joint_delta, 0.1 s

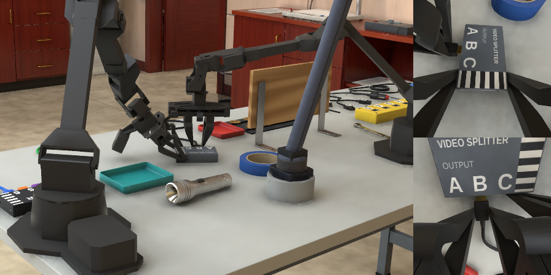R joints 60 47 55 -2 76 88, 342 10 19, 4 0 -100, 46 89 2, 19. L joints 41 28 104 54 52 68, 310 77 13, -31 -57 -76, -88 47 0, 60. Camera -1022 918 531, 79 -54 -29, -56 -83 3

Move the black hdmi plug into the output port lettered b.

R501500500500503503496 L500500500500500500496
